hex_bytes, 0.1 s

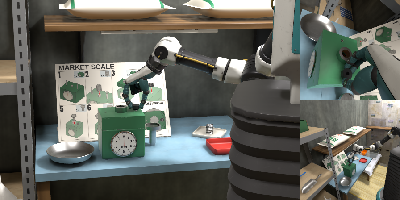R -42 450 1639, 0 100 0, -97 0 24, 18, tips 15 29 125, 24 64 125, 6 61 125, -10 42 56, -22 42 51. Base. Camera 620, 0 26 97, 100 -1 0

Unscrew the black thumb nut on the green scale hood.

800800800800800800F6C7ED77983380D83E81380784181D800800800800800800800800800
